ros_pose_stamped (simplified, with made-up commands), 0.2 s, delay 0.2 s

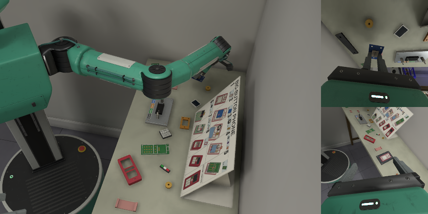R 593 -57 297, -12 79 -61, 83 42 37, 110. L 213 783 102, -33 -22 -92, 53 -85 1, 18. Base. Camera 1100 133 1126, -58 30 -76, 46 89 0
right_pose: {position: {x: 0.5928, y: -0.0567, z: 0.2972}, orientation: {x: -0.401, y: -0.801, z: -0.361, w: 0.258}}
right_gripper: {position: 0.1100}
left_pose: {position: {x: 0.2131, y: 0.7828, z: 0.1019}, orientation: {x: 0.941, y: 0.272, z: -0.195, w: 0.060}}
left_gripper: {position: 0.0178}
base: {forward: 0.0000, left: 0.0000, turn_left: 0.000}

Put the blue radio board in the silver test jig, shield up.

right_pose: {position: {x: 0.5929, y: -0.0567, z: 0.2972}, orientation: {x: -0.401, y: -0.801, z: -0.362, w: 0.258}}
left_pose: {position: {x: 0.2199, y: 0.7448, z: 0.1040}, orientation: {x: 0.889, y: 0.409, z: -0.183, w: 0.088}}
left_gripper: {position: 0.0080}
base: {forward: 0.0001, left: 0.0000, turn_left: 0.000}
